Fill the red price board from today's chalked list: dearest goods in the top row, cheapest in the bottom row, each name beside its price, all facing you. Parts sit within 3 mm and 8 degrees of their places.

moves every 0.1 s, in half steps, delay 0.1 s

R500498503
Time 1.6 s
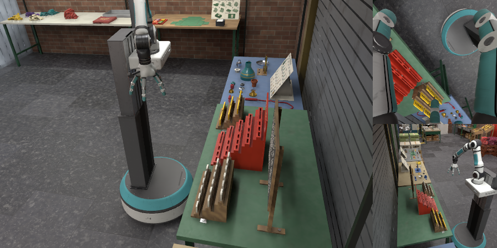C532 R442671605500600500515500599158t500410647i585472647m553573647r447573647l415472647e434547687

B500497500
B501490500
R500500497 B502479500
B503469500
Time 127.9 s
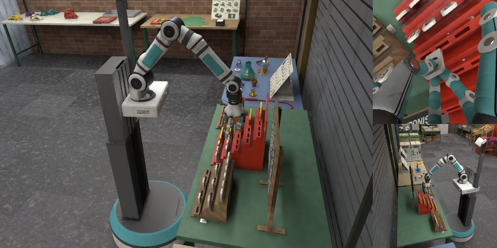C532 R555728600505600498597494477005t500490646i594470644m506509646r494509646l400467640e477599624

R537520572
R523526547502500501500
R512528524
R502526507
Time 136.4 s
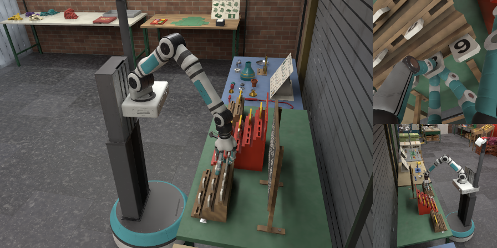C532 R538745547510599497597489477005t500489646i609465633m506508647r493509647l394465635e477611597

R499480502i494502505l504501503
R499470502i496501503
R497464500r507490493
R498452503l499500500
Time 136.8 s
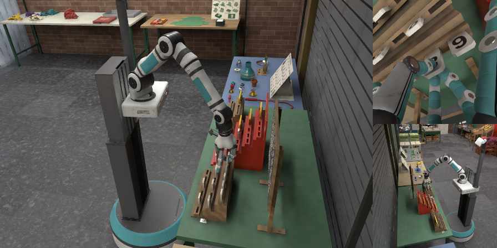C532 R538740547510599497597489477005t500489646i602467639m506508647r494508646l401468640e475610599

R501434506
R504418515502500501500
R509410529i499500501m492489492l501500501
R516420549500500503500l503501502
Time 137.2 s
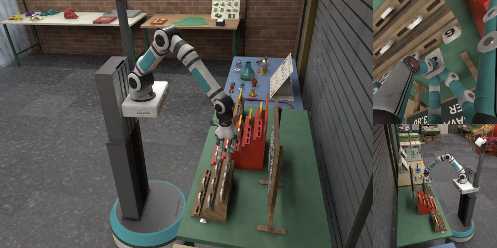C532 R539726549510599498597490477005t500489646i601467640m506508647r493508646l400468640e471604603

R525442571
R532472588500500503500l501500500
R536500593
R536520593502500501500l501500500
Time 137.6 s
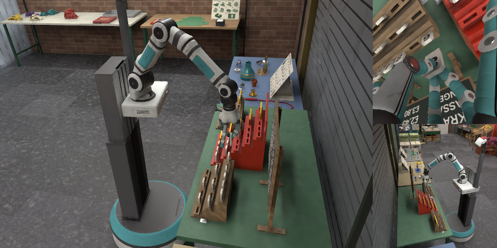C532 R545716565508600497597491477005t500489646i599467640m506508647r493508646l403469642e469598613

R533532591502500501500r507491494l504501502
R533538591502498501500
R533540591502498501500l505502502
R530540584502500501500
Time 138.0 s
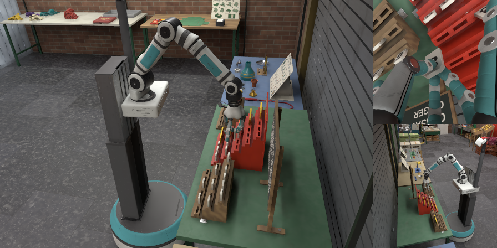C532 R553723585507600498597493477005t500489646i599467640m506508647r493508646l406469643e474599619

R527540575m491489491l504501502
R522538558
R513538537
R504532515500500500500
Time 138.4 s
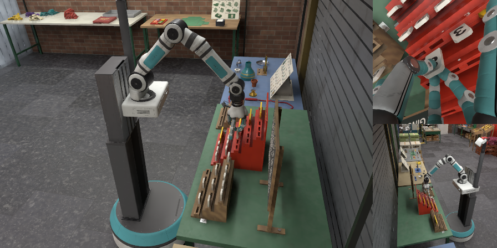C532 R559732599506600498597494477005t500489646i599467640m506508647r493508646l410471645e481602624

R499524504
R498514499
R498506499
hold
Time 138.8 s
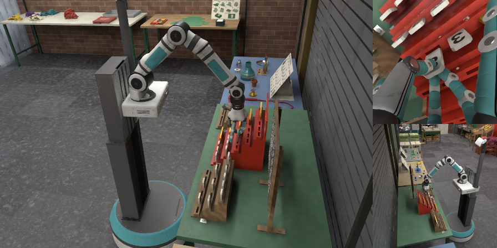C532 R559737601506600498597494477005t500489646i599467640m506508647r493508646l411471645e484605624

R497498500
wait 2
R497498498
hold
R497498498
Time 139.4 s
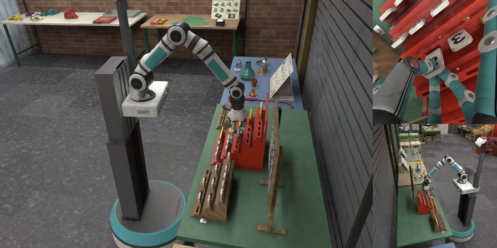C532 R559737601506600498597494477005t500489646i599467640m506508647r493508646l411471645e484605624

hold
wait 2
R498502499
R498508499499500502500
R500510500
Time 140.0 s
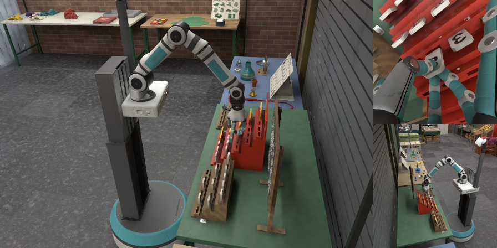C532 R559738600506600498597494477005t500489646i599467640m506508647r493508646l411471645e484605623

R500510500
R498510499
R497510498
R498510499
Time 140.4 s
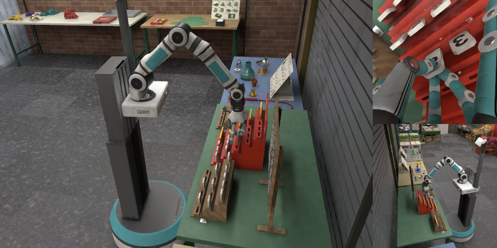C532 R559741600505600497597495477005t500489646i599467640m506508647r493508646l411471645e486607623

R498510499
R497510500
R497508500
R497510500
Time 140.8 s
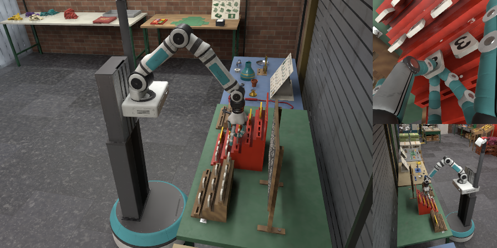C532 R559743600505600497597494477005t500489646i599467640m506508647r493508646l411471645e487608623

R498510499
hold
hold
Rr506491494
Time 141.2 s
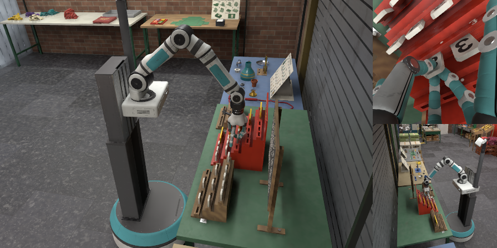C532 R559745600505600497597495477005t500489646i599467640m506508647r493508646l411471645e488609623

hold
Rt500511494m494491494r504493496
Rt500504498m498497498r502498499
Rt500499500m500501500r500501500
hold
Rt500499499m500500499r499501499
Rm501500499
Rt500497500m502502500r498502500
Rt500495500i504499497m503504500r498504500l492498496
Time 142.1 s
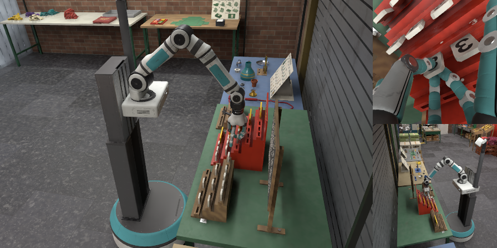C532 R559745600505600497597494477009t500487646i599467640m507510647r492510646l411471645e488609623

Rt500495500i507498495m503504500l487496492
Rt500498500i507498494l485495491
R498496499i507498494l487496491
R498486499i507498494l489496491
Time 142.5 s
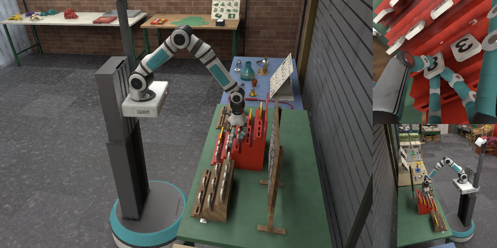C532 R559745600505600497597494477018t500482646i605466636m510513646r490514646l400467639e488609623

R497472498i506498494l492498493
R495462496i504499496
R492460491
R475468469497502500500
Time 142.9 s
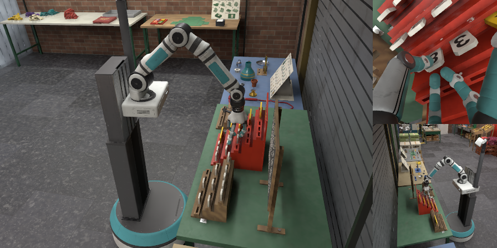C532 R559740600505600497597494477019t500483646i611464630m510514647r490514646l389464630e486606623

R459478445494502501500
R447488427493500500500i501500500
R442496417492500501500
R438500415490502500500
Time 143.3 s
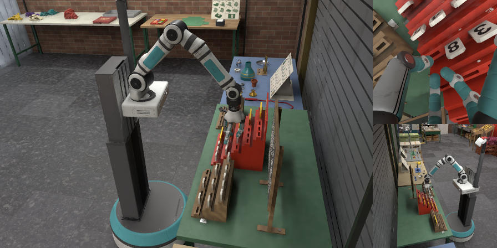C532 R552735590505600494597493477019t500483646i613463629m510514647r490514646l388464630e480602620

R438500415488502499500
R438500415487500501500
R440504416487500501500
R442512417487502501500
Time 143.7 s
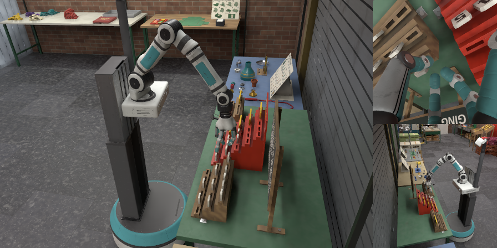C532 R539735571505599486597492477019t500483646i613464629m510514647r490514646l388464630e474600615

R444524421489502502500
R451544435490502500500
R462560450492500501500
R478562472493500500500
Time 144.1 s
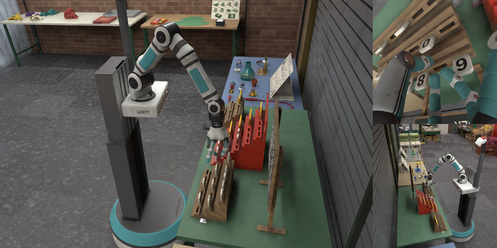C532 R528741554505598479597490476019t500483646i613464629m510514647r490514646l388464630e472602607

R490554490
R496540499
R497528500
R499522502
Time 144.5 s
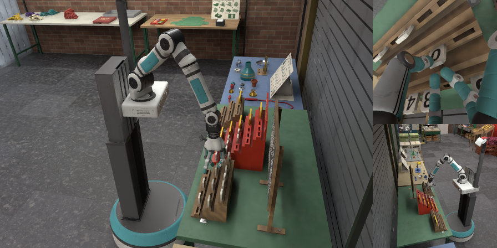C532 R525753550505597476597489477019t500483646i613464629m510514647r490514646l388464630e476608602

R499518502
R499512502
hold
hold
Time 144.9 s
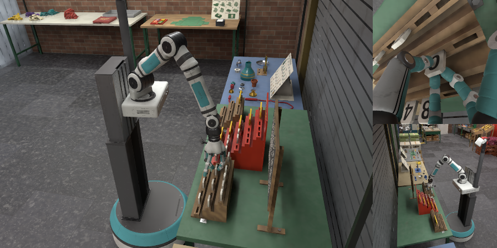C532 R525757550505597476597489477019t500483646i613464629m510514647r490514646l388464630e478611600

hold
Rt500503500m498497500r502497500
Rt500505500m497496500r503496500
Rm497496500
Rt500505500m497496500r503496500
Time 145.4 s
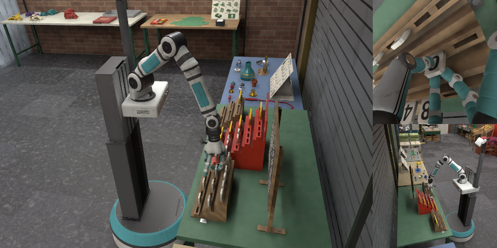C532 R525757551505597476597489477014t500485646i613464629m509512647r491512647l388464630e478611600

Rt500505500m497496500r503496500
Rt500499500m497495500r503496500
Rt500503498m498497498r502497498
Rt500509495i497501502m495494495r505494495l503501503
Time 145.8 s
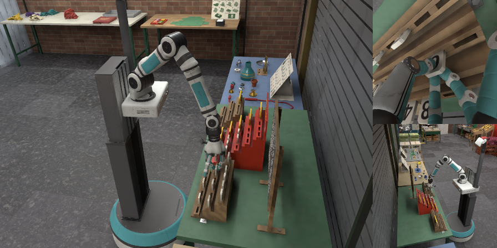C532 R525757550505597476597489477008t500488647i613464629m507510648r493510648l388464630e478611600

Rt500515492i494502505m493491492r507491492l506502505
Rt500514491i494502505m492490492r508490492
R497490500t500514492i494502505m492489492r508489492l506502505
R497480500i494502505l506502505
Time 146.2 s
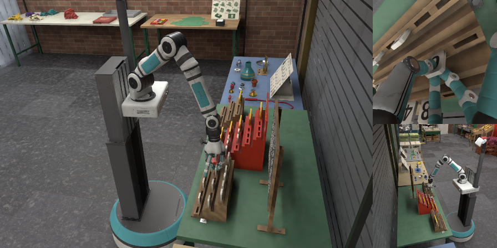C532 R525757551505597476597489477005t500490646i608465633m506509647r494509646l392465634e478611600

R499470502t500513492i494502505l506502504
R499462502i494502504l506502504
R502450504i493502504l507502504
R506434509i494501504l507502504
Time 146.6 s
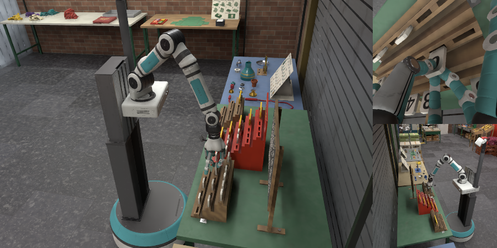C532 R525752551505597476597489477005t500490646i601467639m506508647r494509646l399468639e476607602

R515420521500500503500i494502504l507502504
R528416536i494502503l507502504
R544424552500500503500i498501501l506502503
R554438565i499500500
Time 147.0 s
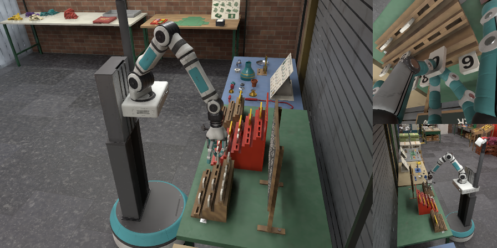C532 R528736555504597476597490477005t500490646i594470643m506508647r494509646l407470643e470600610

R558452573500500503500i498501501m492490493
R560464577
R564474579502500501500
R565486580503500502500
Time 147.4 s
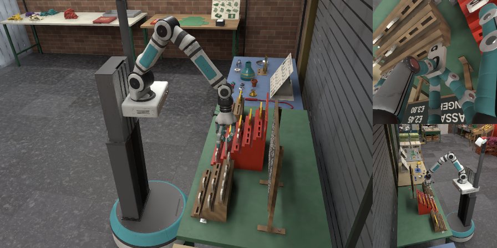C532 R541725570502597476597492477005t500490646i591471644m506509647r494509646l411471645e471597619

R561508572
R549538558
R532552538
R514550518500500500500
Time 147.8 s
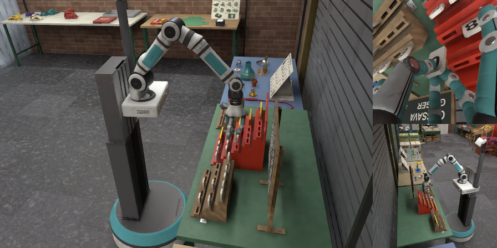C532 R554727585501597477597494476005t500490646i591471645m506509647r494509646l411471645e479601624

R501538506
R497528500
R496516499
R498506499
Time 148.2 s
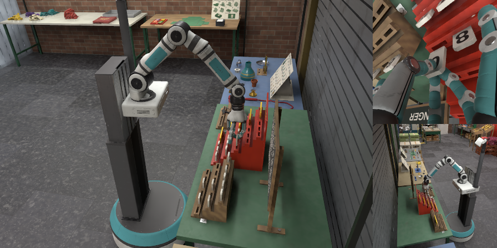C532 R556737588500597477597494476005t500490646i591471645m506509647r494509646l411471645e485605624

hold
hold
Rt500514491i499500500r508490493
R498500499
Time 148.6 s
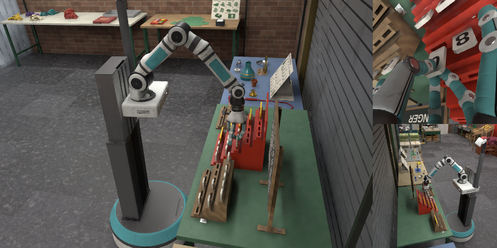C532 R556738588501597477597494476005t500490646i590471645m506509647r494509646l411471645e485606624

R498506499502500501500
R497510498
R497510498
R498508499
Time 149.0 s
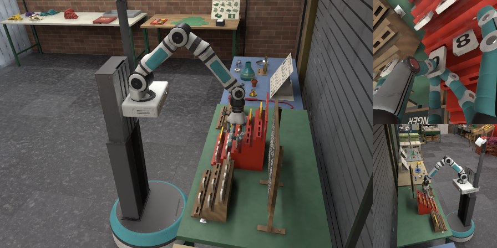C532 R556739588500597477597494476005t500490646i589471645m506509647r494509647l411471645e486607623

R497508500
R497510500
R497510500
R498510499
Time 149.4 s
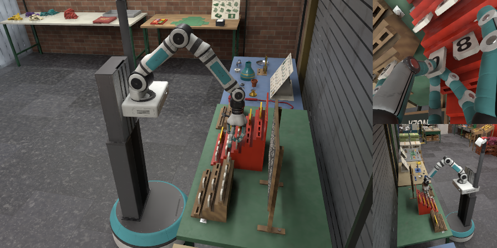C532 R556742588500597477597494476005t500490646i589471645m506509647r494509647l411471645e487608623

R498510499
R498510499
R498510499
R497506500
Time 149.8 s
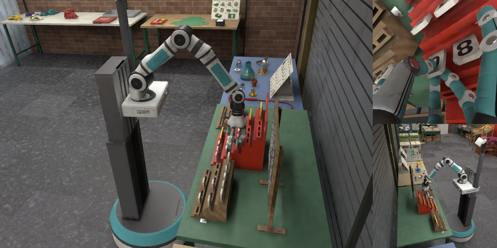C532 R556744588500597477597494476005t500490646i589471645m506509647r494509647l411471645e488609622

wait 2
Rm493491494
Rt500507496m497496497r504495497
Rt500499500m500499500r500499500
Rm500501500r499500500
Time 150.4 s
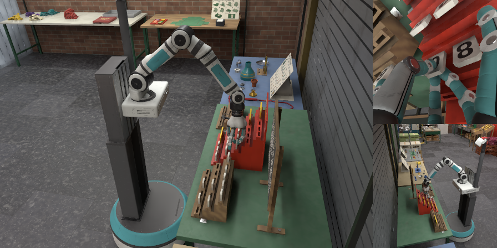C532 R556745588500597477597494476006t500490646i589471645m506509647r494509647l411471645e489610622

Rm500501500r499501500
R498500499t500500499m500501499
Rt500499499m501501499r499501499
Rt500495499i503499499m503504499r497504499l497499499
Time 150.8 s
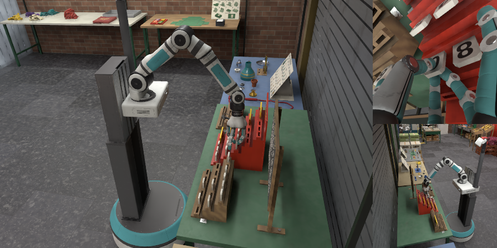C532 R556745588500597477597494476009t500488646i589471645m507510647r492511647l411471645e489610622

Rt500494500i512496493m503504500l488496493
Rt500496500i513496492r498503500l484495491
Rt500499501i513496492l485495490
R498490499i512496492l488496491
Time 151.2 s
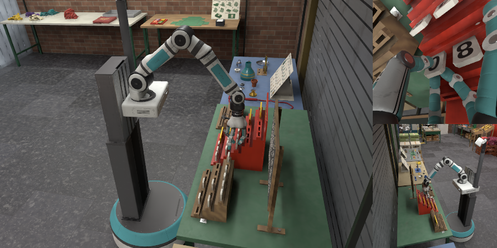C532 R556745588500597477597494476018t500482646i598468640m510514647r490514646l401468640e489610622

R498476499i510497492l495498495
R497464498l492497493
R495456494
R487462471503500500500i504499496l495498495
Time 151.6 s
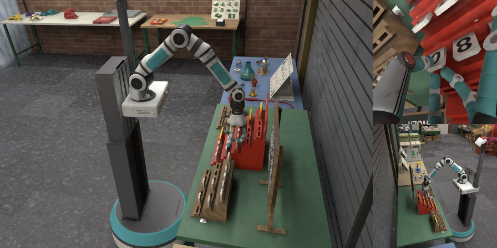C532 R556741588500597477597494476019t500483647i609465633m510514647r490514646l393465634e487608623

R478472439506500499500l497499497
R468486415507500498500
R463492401508498496500l496499497
R461496397509498494500
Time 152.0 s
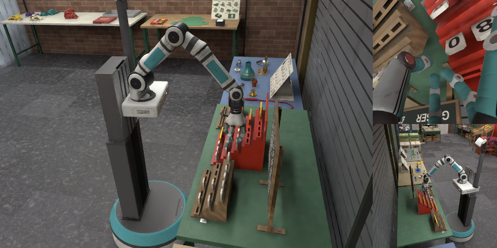C532 R552735577501598480597494476019t500483647i609465633m510514647r490514646l390464631e482605618

R460498399509500494500l498500498
R460498399509500494500
R460498399509498494500
R462498400508498496500
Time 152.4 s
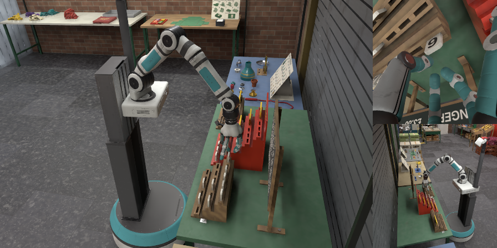C532 R544735555505599488597492477019t500483647i609465633m510514647r490514646l387463629e477606607

R463498398508500496500
R463498401508500496500
R464502404508500496500
R470512423505500496500
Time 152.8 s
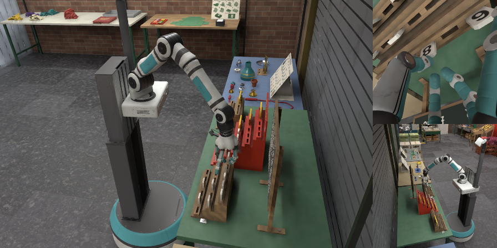C532 R537735533508600495597491477019t500483647i609465633m510514647r490514646l387464629e474611594

R478526449
R487530473500500500500
R496526492
R499522502
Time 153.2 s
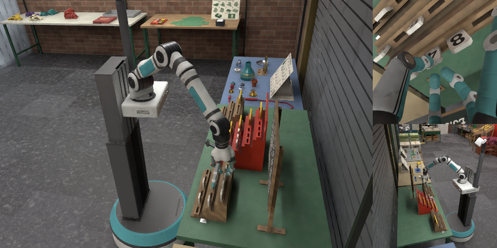C532 R532740521510599498597490477019t500483647i609465633m510514647r490514646l387464629e473618586

R498522503
R498516503
hold
hold
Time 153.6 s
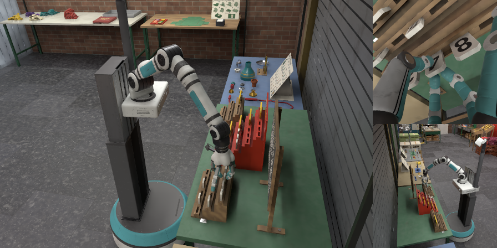C532 R532745520510599498597490477019t500483647i609465633m510514647r490514646l387464629e474621585

hold
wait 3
R499498504
hold
hold
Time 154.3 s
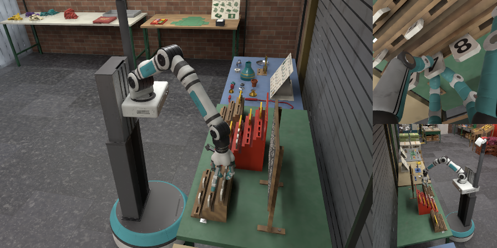C532 R532745521510599498597490477019t500483647i609465633m510514647r490514646l387464629e474620585

R499496502m500499500
Rt500504500m498497500r502498500
Rt500505500m497496500r502497500
Rt500505500m497496500r503496500
Rt500505500m497495500r503496500
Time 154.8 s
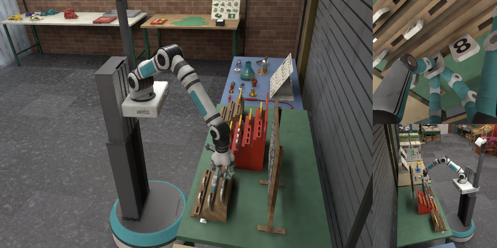C532 R532745521510599498597490477013t500487647i609465633m509512647r491512646l387464629e474620585

Rt500505500m497495500r503496500
Rt500500499m499498500r503496500
Rt500504497i503499497m497496497r502497498l501500501
Rt500510494i501499499m494492494r505493495l505501504
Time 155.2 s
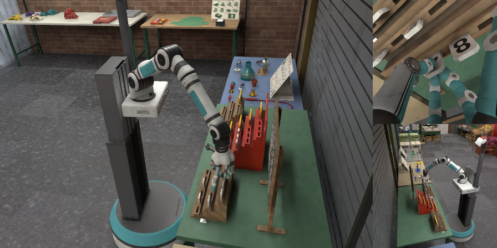C532 R532744521510599498597490477008t500488647i609465633m507510648r493510648l387464629e474620585

Rt500516491i497500502m492490492r507491492l506502505
Ri495501504m492490492l506502505
R499490502i494502505m492489492r507490493l506502505
R499478502i496501503l506502505
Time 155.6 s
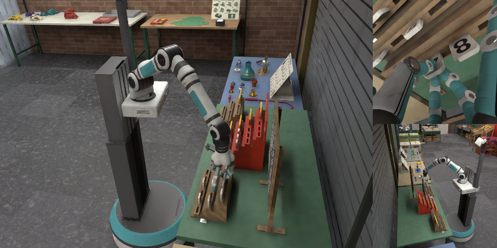C532 R532745521510599498597490477005t500490646i604466637m506509647r494509646l393465634e474620585

R499466502i497501502r507490493l506502504
R499458502l506502504
R499444504i498501501l506502504
R502424511i497501502l507502504
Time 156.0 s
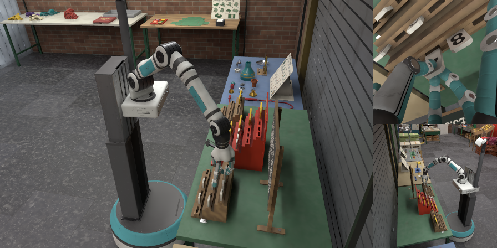C532 R532737521510599498597490477005t500490646i600467640m506509647r494509646l400468639e473617587

R508410523i496501502l507502504
R516406539i496501502l507502504
R525416558502500501500l506502503
R533430574i496501502
